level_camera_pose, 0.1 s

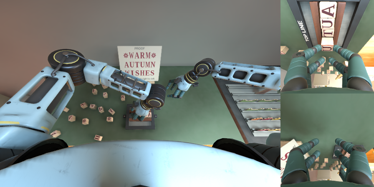R 186 493 291, -39 92 -1, 4 0 -100, 39, tips 19 -28 131, 19 27 131, -19 27 131, -19 -27 131. L -28 509 167, -40 92 1, 1 1 -100, 25, tips 18 21 131, 19 -21 131, -19 -14 129, -19 11 129. Base. Head 0 60. Camera 585, 0 87 50, 100 0 0
R547623323461592499504500400039t500500500i500500500m500500500r500500500 L493627292460592501501501400025t500500500i500500500m500500500r500500500 B500500500 E500500

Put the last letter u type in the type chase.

L493631292460592501501502400011t500494498i500509498r500500499 E501500
